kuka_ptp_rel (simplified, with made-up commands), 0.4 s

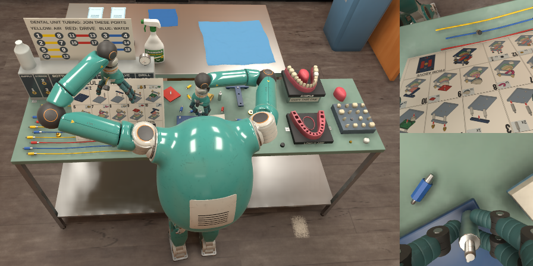R joints 87 43 -67 120 -97 94 39, 356 -51 49, 0 0 -100, -57 -82 0, 7, tips 0 -12 145, 12 12 146, -12 11 146. L joints 117 105 -66 125 -53 108 122, 291 328 306, -1 0 -100, 35 94 0, 126, tips 0 75 145, 12 -74 147, -12 -74 147. Torso joints 462. Base. Camera -715 210 1387, 57 -15 -81, -17 -98 6

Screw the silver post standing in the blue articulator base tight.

R: PTP_REL {A1 -1.42, A2 -0.22, A3 1.44, A4 -0.02, A5 -0.55, A6 1.09, A7 46.35}
R: GRIP(0.0)
L: PTP_REL {A1 -0.08, A2 0.03, A3 -0.06, A4 0.02, A5 -0.04, A6 -0.06, A7 -0.07}
